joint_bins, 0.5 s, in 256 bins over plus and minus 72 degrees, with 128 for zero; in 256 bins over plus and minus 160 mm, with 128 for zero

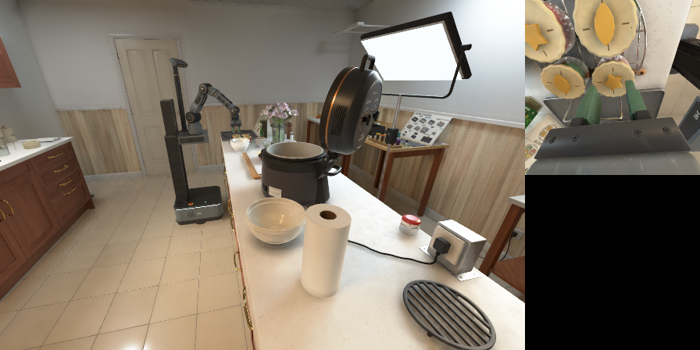R joints 34 28 101 0 51 53, 444 -263 111, 1 -1 -100, -100 -4 -1, 40. Torso joints 568. Base. Camera 204 -2320 545, 21 89 -40, 97 -24 -1

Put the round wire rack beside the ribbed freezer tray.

126 122 129 128 133 95 110 128 128 128 128
